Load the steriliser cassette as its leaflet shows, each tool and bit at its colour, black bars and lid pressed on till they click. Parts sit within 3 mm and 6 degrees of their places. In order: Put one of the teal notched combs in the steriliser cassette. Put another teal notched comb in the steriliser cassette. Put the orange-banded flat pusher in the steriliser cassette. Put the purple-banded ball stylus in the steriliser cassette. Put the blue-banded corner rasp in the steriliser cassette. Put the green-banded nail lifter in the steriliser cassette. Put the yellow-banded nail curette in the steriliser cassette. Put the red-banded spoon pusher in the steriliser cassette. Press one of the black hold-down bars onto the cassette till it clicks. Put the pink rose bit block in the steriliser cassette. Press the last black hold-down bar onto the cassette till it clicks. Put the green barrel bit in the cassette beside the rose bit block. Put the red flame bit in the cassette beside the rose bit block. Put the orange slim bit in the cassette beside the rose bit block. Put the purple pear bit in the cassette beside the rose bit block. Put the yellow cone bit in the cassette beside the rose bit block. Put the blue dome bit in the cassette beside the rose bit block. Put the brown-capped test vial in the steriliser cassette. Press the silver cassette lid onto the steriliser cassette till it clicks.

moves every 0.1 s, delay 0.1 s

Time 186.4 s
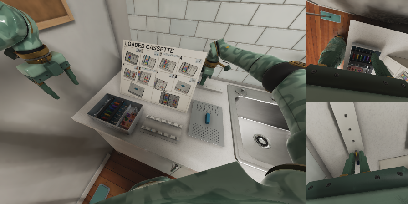C550 R578610381500600500464500407013e596547311 L413571322500600500535500594078e379533261 E487550

hold
R501499500500500500487
hold
R500500499
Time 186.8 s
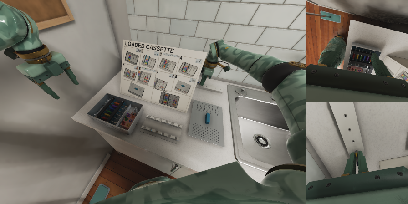C550 R579610381500600500464500407005e596547311 L413571322500600500535500594078e379533261 E487550

hold
hold
hold
R500485500
R500470498500499500500
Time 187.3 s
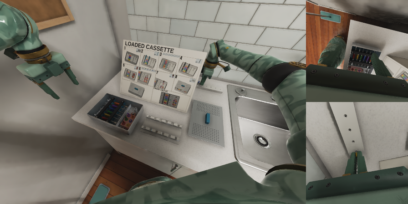C550 R578610380500600499464500407005e597547311 L413571322500600500535500594078e379533261 E487550

R504461485500494500500
R508461470500489500500
R513474453500485501500
R516489441499483501500
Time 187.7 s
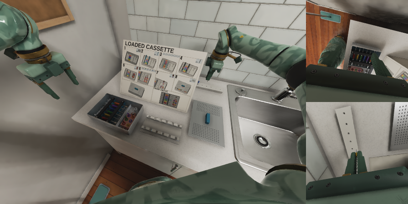C550 R580595374501600501472501404005e605540306 L413571322500600500535500594078e379533261 E487550

R516497436498482500500
R511500436498482500500
R496501438498482500500
R480501443499483501500
